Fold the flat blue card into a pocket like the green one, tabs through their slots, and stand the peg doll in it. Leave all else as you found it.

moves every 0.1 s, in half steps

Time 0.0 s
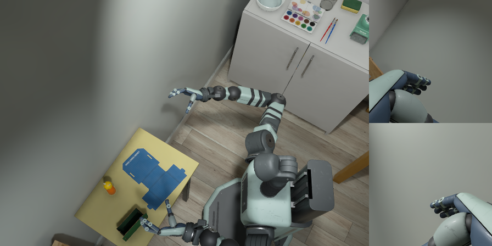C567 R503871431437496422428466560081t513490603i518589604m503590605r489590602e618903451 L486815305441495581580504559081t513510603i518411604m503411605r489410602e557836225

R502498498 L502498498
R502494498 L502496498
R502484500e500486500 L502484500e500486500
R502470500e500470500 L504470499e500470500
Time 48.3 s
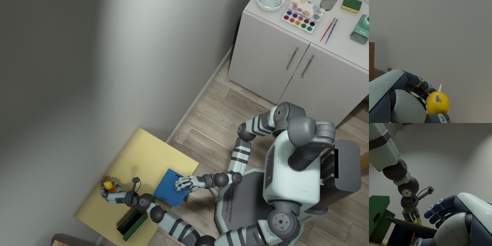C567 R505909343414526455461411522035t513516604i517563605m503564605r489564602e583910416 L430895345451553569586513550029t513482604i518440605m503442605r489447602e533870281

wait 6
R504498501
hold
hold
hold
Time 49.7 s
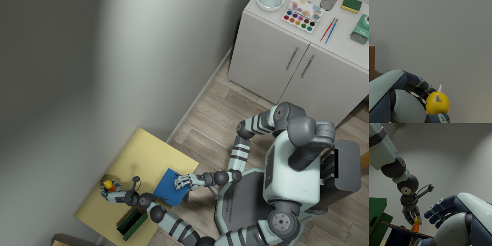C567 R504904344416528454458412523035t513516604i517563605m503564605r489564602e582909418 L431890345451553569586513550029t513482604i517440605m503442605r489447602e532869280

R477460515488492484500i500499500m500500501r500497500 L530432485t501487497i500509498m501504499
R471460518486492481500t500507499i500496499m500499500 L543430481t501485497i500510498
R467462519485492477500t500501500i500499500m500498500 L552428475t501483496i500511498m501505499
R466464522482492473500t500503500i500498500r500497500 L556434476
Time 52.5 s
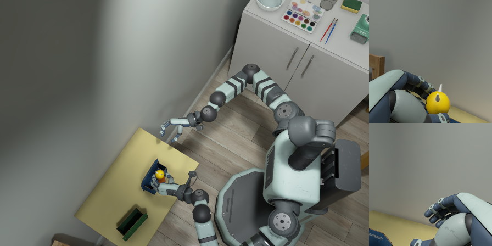C567 R492879396452555432414483548040t512513604i518566605m503565605r489566602e583868468 L485869350463553576592514536028t513482604i518440605m504442605r489447602e542859256

R522492536t500496500i500504500m500504500r500504500e534472525
R522492536500502502500t500499500i500501500m500502500r500502500e534466525
R522492536501504504500t501496500i500504500m500505500r500505500
R522494534t501493500i500507500m500507500r500507500
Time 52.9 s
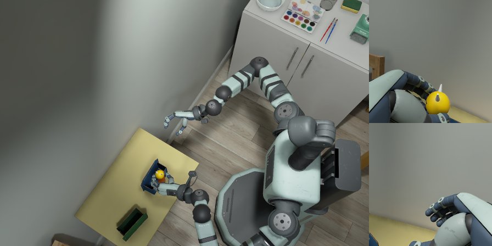C567 R496877404449554433415480549047t513510604i518569605m503570605r489570602e591862473 L485869350463553576592514536028t513482604i518440605m504442605r489447602e542859256

R518494527502502502500t500492500i500508500m500507500r500507500
R514494517
hold
R502498502t500499500
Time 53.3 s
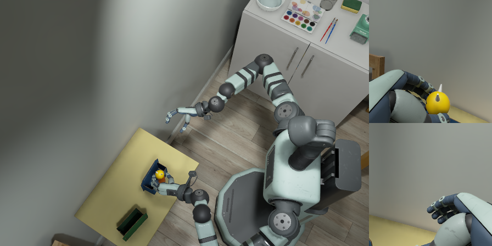C567 R498877407448555434416480550060t512503604i518575605m503575605r489575602e595859475 L485869350463553576592514536028t513482604i518440605m504442605r489447602e542859256

Rr500501500
hold
L502498502
L497500507
L488504513
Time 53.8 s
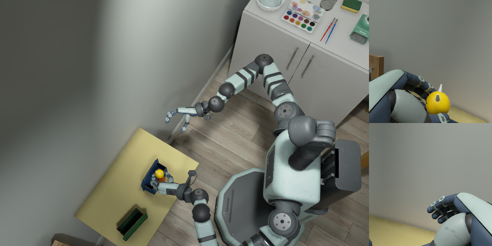C567 R498877407448555434416480550060t512503604i518575605m503575605r489576602e595859475 L485869351463553576592514536028t513482604i518440605m504442605r489447602e541859257

L478508521
L471512529498500502500
L477520525498498502500e491524526
L485528517500494502500e496524519
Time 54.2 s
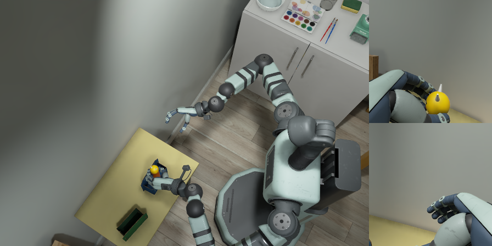C567 R498877408448555434416480550060t512503604i518575605m503575605r489576602e595859475 L479873357462553575592514537028t513482604i518440605m504442605r489447602e539862262

L495538507500490502500e500520510
L502548502500486500500e502520508
L506558499500484500500e502516508
L506564499500482500500
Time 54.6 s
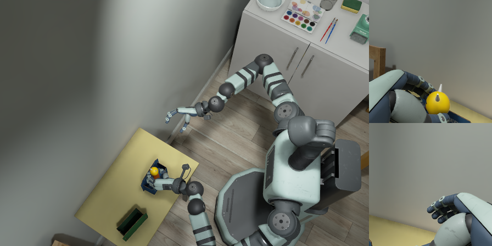C567 R498876407448555434416480550060t512503604i518575605m503575605r489576602e595859476 L479885357454554571588515546028t513482604i518440605m504442605r489447602e539866263

L503560497500482500500
L503548497500484502500
L503532497
L502520498
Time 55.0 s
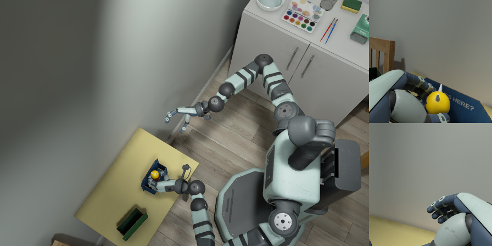C567 R498877408448555434416480550060t512503604i518575605m503575605r489576602e595859476 L479894357448554566583515553028t513482604i518440605m504442605r489447602e536863267

L502512500502498500500
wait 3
Lt500491498i500506499m500503499
Lt500501500i500501500m500501500
Li500499500m500499500r500499500
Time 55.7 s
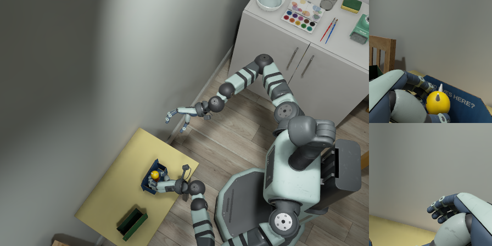C567 R498877407448555434416480550060t512503604i518575605m503575605r489576602e595859476 L479895357447553566583515554030t513483604i518440606m504442605r489447602e535862268

hold
Lt500501500i500499500m500498500r500498500
Li500499500m500498500r500498500
Lt500504500i500495500m500495500r500494500
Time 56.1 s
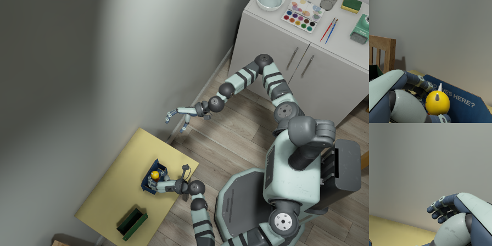C567 R498877407448555434416480550060t512503604i518575605m503575605r489576602e595859476 L479895357447553566583515554033t513485605i518438606m504440606r489444602e535863268

Lt500506500i500493500m500492500r500491500
Lt500505500i499495500r500488500
Lt500502500
hold
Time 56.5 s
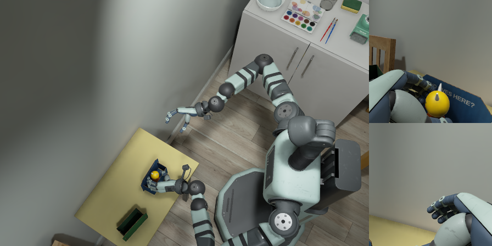C567 R498877407448555434416480550060t512503604i518575605m503575605r489576602e595859476 L479895357447553566583515554045t513489605i517432606m504432606r489432602e535863268

hold
L505496495
L507490492
L511480485
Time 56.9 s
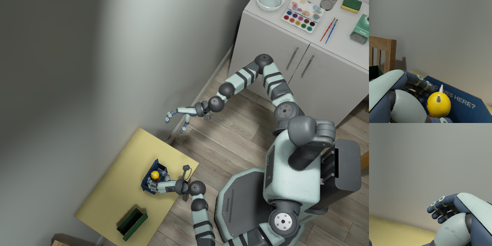C567 R498877407448555434416480550060t512503604i518575605m503575605r489576602e595859476 L479894356447553566583515554045t513489605i517432606m504432606r489432602e536862267

L518470478
L524464470500502500500
L528462459500506502500
L532460448500510502500t500503500i500497500m500497500r500497500e548504437
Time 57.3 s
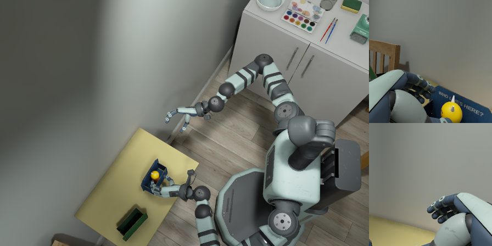C567 R498877407448555434416480550060t512503604i518575605m503575605r489576602e595859476 L484886349449553568584515552045t513489605i517432606m504432606r489431602e541863259

L536460437501514504500t500504500i500496500m500496500r500496500e562496425
L536464431503516503500t500502500i500498500m500498500r500498500
L536464431503516503500t500504500i500496500m500496500r500496500
L533468442501514504500t500505500i500496500m500495500r500495500
